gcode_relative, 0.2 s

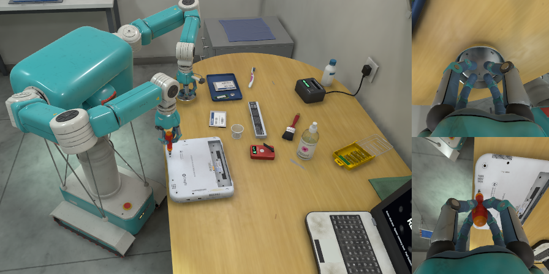R 470 -75 876, 2 0 -100, 100 -7 2, 17, tips 0 -15 121, 14 0 122, 0 15 122, -16 0 122. L 332 292 775, 0 0 -100, 58 -82 0, 22, tips 0 17 123, 17 0 123, 0 -18 124, -17 0 123. Base. Camera 921 -764 1674, -30 65 -69, 90 44 3

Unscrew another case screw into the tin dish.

T1 G91 G1 X-1.3 Y-0.3 Z0.0 A-0.2 B-0.4 C25.2 S1.9
T1 M100 (middle) 0.0 0.0 -1.0
T2 G91 G1 X0.0 Y0.0 Z0.0 A0.0 B0.0 C0.0 S21.2
